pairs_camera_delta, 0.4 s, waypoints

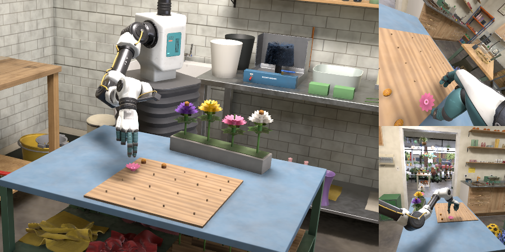R -201 81 1955, -5 95 30, 11 30 -95, 63, tips 14 8 125, 23 86 126, 7 86 126, -10 41 66, -21 39 60. Base. Camera 1702, 6 -95 -32

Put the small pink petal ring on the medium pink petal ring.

position x=+3 y=+21 z=+18 rotation rx=+0.2 ry=+2.0 rz=+0.9 grip=-1 thumb thumb_x=+0 thumb_y=+0 thumb_z=+0 index index_x=+0 index_y=+1 index_z=+0 middle middle_x=+0 middle_y=+0 middle_z=+0 ring ring_x=+0 ring_y=+0 ring_z=-1 little little_x=+0 little_y=+0 little_z=+0 | base forward=+0 left=+0 turn_left=+0.0
